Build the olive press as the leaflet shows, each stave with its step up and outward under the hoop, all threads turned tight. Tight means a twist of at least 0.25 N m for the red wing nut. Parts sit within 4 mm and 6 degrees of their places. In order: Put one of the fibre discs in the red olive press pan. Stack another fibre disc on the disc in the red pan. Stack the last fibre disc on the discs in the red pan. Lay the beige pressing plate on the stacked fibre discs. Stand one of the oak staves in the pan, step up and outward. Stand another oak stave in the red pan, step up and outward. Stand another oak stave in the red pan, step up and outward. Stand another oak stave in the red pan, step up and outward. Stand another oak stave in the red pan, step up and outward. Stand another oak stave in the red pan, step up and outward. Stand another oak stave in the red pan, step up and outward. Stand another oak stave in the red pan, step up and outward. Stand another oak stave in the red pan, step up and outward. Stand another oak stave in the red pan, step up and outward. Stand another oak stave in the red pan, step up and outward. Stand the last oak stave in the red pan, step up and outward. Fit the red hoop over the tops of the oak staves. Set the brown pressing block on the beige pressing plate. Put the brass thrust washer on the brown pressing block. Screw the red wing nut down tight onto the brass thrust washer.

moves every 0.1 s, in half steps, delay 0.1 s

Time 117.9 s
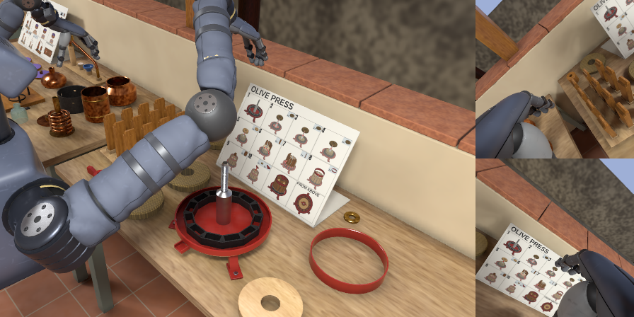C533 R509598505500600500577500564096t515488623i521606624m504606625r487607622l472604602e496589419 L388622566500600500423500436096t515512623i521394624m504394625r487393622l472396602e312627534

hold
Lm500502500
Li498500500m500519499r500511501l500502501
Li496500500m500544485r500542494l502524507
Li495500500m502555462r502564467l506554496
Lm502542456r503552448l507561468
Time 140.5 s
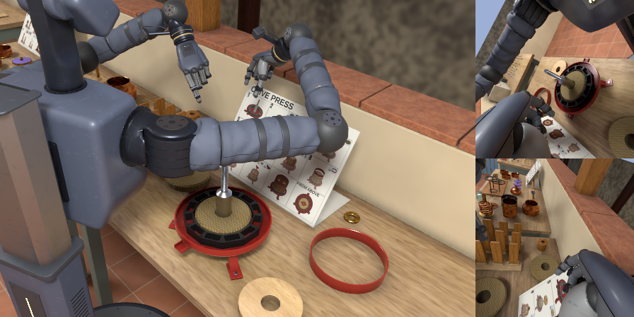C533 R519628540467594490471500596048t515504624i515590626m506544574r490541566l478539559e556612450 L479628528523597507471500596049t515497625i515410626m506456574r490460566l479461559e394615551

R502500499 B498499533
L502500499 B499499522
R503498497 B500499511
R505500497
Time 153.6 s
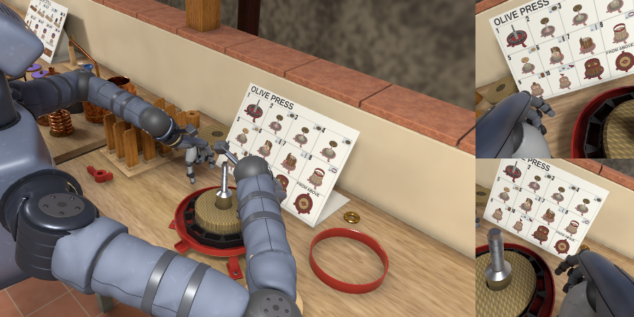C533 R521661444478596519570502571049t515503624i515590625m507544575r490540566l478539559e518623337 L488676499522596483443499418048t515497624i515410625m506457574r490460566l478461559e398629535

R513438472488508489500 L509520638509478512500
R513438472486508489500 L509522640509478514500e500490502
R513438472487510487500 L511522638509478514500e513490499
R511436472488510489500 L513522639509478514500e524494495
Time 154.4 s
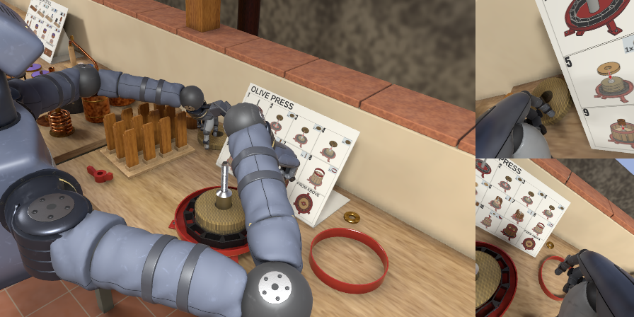C533 R527635431496600504579501561049t515503624i515590625m507544575r490540566l478539559e519610337 L492685559504600498473499404048t515497624i515410625m506457574r490460566l478461559e402626534

R508464483495506497500 L511528585503488505500
R505480489497504497500 L507528549503492503500
R501490496 L504526517
L502516500
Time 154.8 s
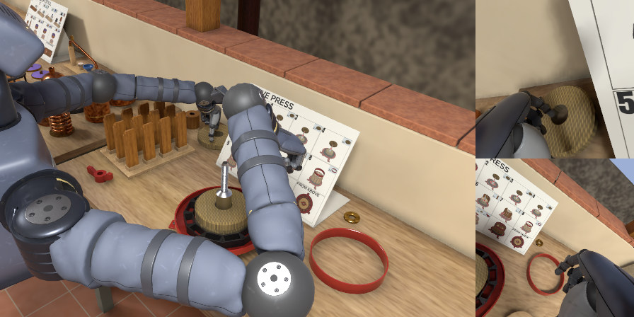C533 R529627427500600500582500557049t515503624i515590625m507544575r490540566l478539559e519606337 L494692578500600499482499402048t515497624i515410625m506457574r490460566l478461559e413628529

L500506498
hold
hold
L502522499t500492500i500508500
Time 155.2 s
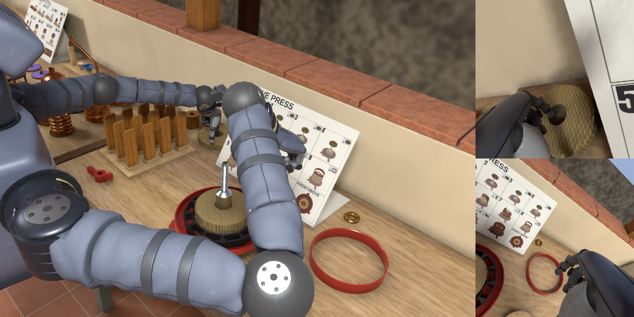C533 R529626427500600500582500557049t515503624i515590625m507544575r490540566l478539559e519606338 L494694579500600500482500402048t515497624i515410625m506457574r490460566l478461559e414629529

L503542497t500488500i500512500
L503540497t500489500i500512500
L500526500t500490500i500511500
Lt500491500i500501500
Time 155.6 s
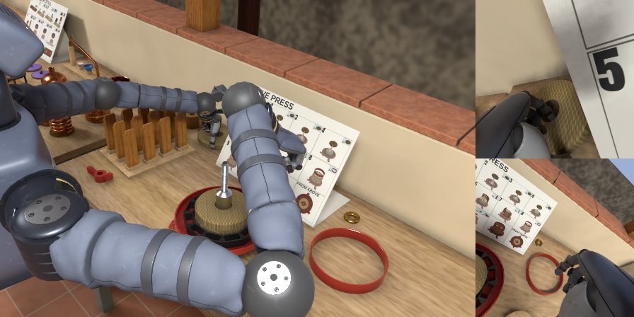C533 R529626427500600500582500557049t515503624i515590625m507544575r490540566l478539559e519606338 L494700578500600500482500402033t515487625i515421626m506457574r490460566l478461559e415633527

L500504498t500495499i501507499m500500499r500500499
Lt501487498i502516497m500500497r500500497l501500498
L500500500t502481496i503525495
L500490500i502523495m500500497r500500497l501499497
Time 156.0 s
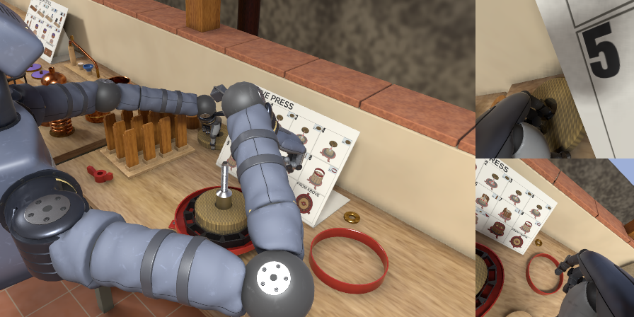C533 R529626427500600500582500557049t515503624i515590625m507544575r490540566l478539559e519606338 L494701578500600500482500402029t515484624i515422625m506457573r490460565l479461559e416633527

L500476498t501478495i503525494m500500497r500500497
L502458500t501477495m500500497l501500498
L500446500m500500497r500500497l500500498
L500444500m500500497l500500498
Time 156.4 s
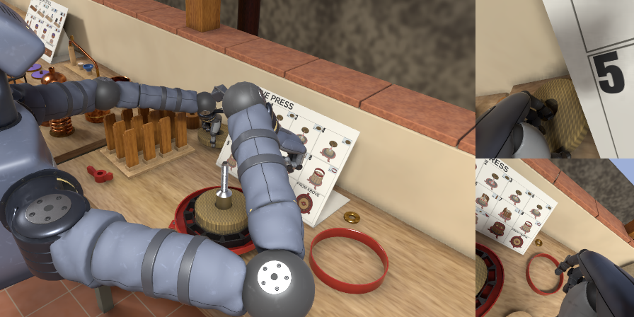C533 R529627428500600500582500557049t515503624i515590625m507544575r490540566l478539559e519606338 L495698578500600500482500402029t515484624i515424625m506457569r490460562l479460556e415632528

L500456500
L500474500m500500497r500499497l500499498
hold
hold
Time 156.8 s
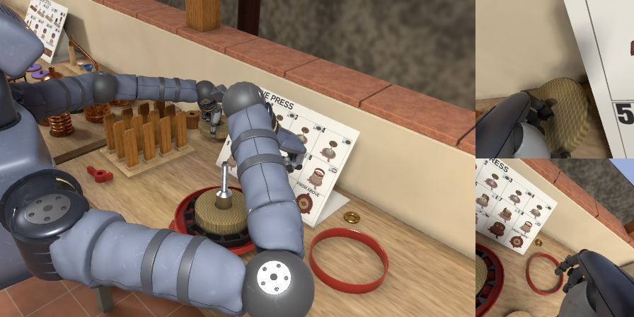C533 R529626427500600500582500557049t515503624i515590625m507544575r490540566l478539559e519606338 L495689578500600500482500402028t515484624i516424625m506457566r490460559l479460554e413628529

Lm500499498r500499498l500499498
L500494500
L500484500e499486504
Re499494498 L500470498t503477495m500499499r500498499
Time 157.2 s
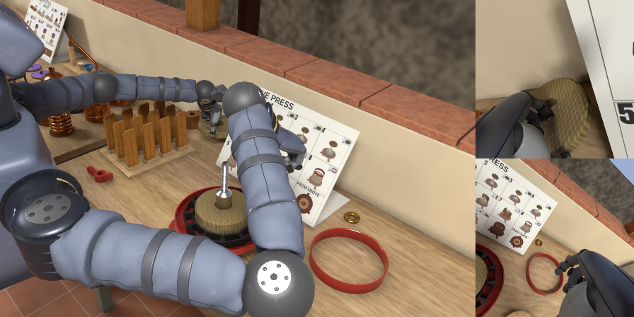C533 R529626427500600500582500557049t515503624i515590625m507544575r490540566l478539559e519606338 L494689578500600500482500402029t515484624i516424625m506456563r490459556l478459551e413628529

L497446495502502499500
L494426488
R499500498 L487408478502506500500
L479402464500510500500
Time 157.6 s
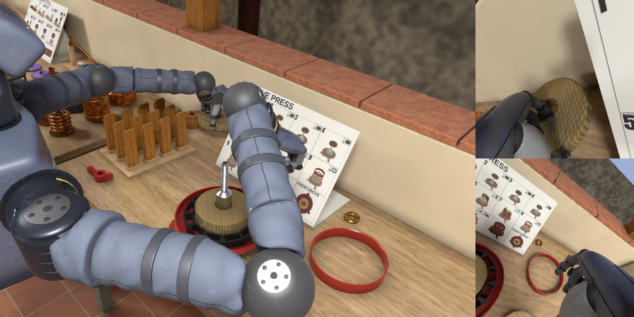C533 R529626428500600500582500557049t515503624i515590625m507544575r490540566l478539559e519605337 L494679577500600500481500402029t516484624i516424625m506455562r490457556l478459551e411623532

L469404450500512500500
L462416436500514500500e442464521
L454434426500516500500e434468520
L448452416500516500500
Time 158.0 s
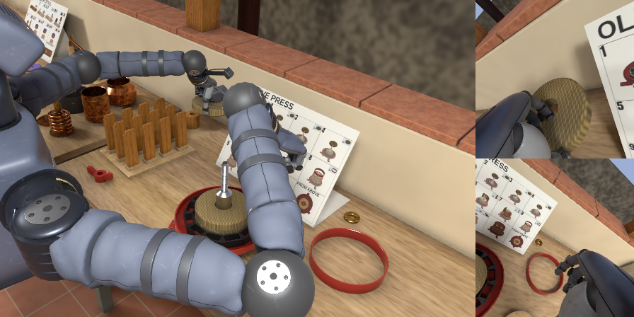C533 R529627427500600500582500557049t515503624i515590625m507544575r490540566l478539559e519605337 L488660568500600500473501404029t516484624i516424625m506455562r490457556l478459551e400615536

L443472409500516502500
L444488405500514502500
L447508401500514502500
L449520402500512500500e462502504
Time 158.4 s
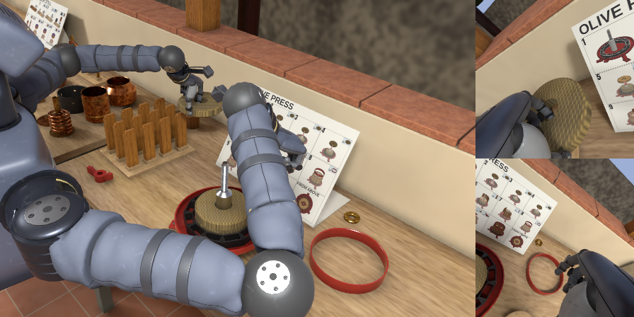C533 R529627427500600500582500557049t515503624i515590625m507544575r490540566l478539559e519605337 L477653549500600501463501407029t516484624i516424625m506455562r490457556l478459551e387613539

L453532403500510500500
L459542404498510500500
L462552407498508501500
L467558410500508502500
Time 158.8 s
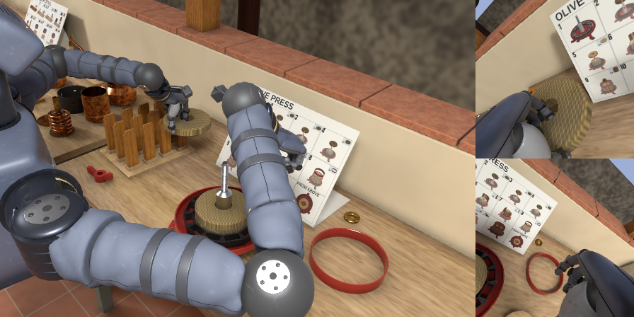C533 R529627427500600500582500557049t515503624i515590625m507544575r490540566l478539559e519605337 L466660529501600501455501411029t516484624i516424625m506455562r490457556l478459551e381615539

L471564413500508500500
L476570418500508500500
L478578427500508500500e527542490
L484582435500506500500e529542490
